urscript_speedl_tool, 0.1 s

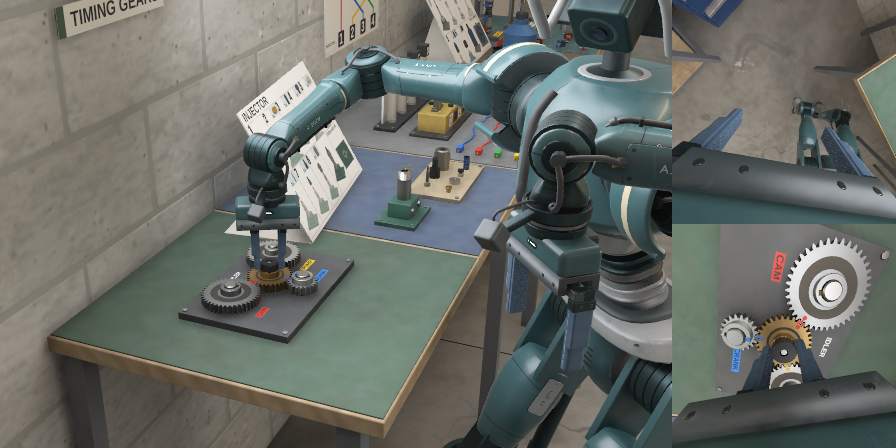R -121 727 1398, 0 100 0, -100 0 -9, 32. L 223 501 806, 0 100 0, -29 0 96, 110. Base. Camera 789, 0 42 91, 100 0 0

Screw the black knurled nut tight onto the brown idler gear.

speedl(in_tool([-0.004, 0.000, 0.001, 0.00, 0.00, 0.36]), a=5) # right
rq_move(255) # right
speedl(in_tool([0.000, 0.000, 0.000, 0.00, 0.00, 0.00]), a=5) # left
rq_move(0) # left
set_base([0.000, 0.000, 0.00])
